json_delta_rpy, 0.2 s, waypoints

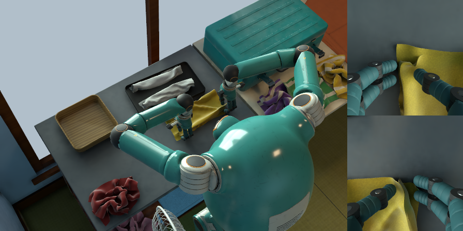R 373 -183 805, -4 1 -100, -100 2 4, 22, tips 0 -20 145, 12 19 146, -12 20 147. L 356 62 806, -2 1 -100, 100 -2 -2, 22, tips 0 20 145, 12 -19 146, -12 -19 147. Base. Camera -393 620 2466, 43 -29 -85, -53 -85 2

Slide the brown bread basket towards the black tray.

{"right": {"position": {"x": -1.7, "y": 0.9, "z": 13.0}, "rotation": {"roll": -0.2, "pitch": -0.4, "yaw": 0.0}, "thumb": {"thumb_x": 0.0, "thumb_y": 0.1, "thumb_z": 0.1}, "index": {"index_x": 0.0, "index_y": 0.3, "index_z": -0.2}, "middle": {"middle_x": 0.0, "middle_y": -0.3, "middle_z": -0.1}}, "left": {"position": {"x": -1.8, "y": 0.9, "z": 13.0}, "thumb": {"thumb_x": 0.0, "thumb_y": -0.6, "thumb_z": 0.0}, "index": {"index_x": 0.0, "index_y": 0.1, "index_z": -0.1}, "middle": {"middle_x": 0.0, "middle_y": 0.2, "middle_z": 0.0}}, "base": {"forward": -0.1, "left": 0.0, "turn_left": 0.0}}
